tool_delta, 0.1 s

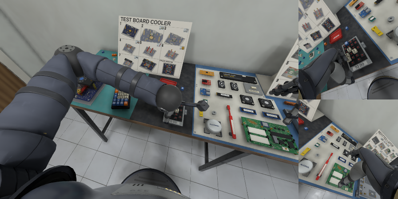R 420 297 212, 0 100 1, 32 -1 95, 96, tips 15 -12 123, 21 106 124, 4 106 125, -13 107 122, -28 104 102. L 80 447 262, -3 99 -15, -19 -16 -97, 23, tips 17 -21 107, 17 -73 108, 6 -43 74, -10 -40 66, -22 -39 59. Base. Camera 1335, 0 78 62, 100 0 0

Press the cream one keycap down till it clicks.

R500500500 L500498511500500500501t500500500i499499500m500500500r500500500l500500500
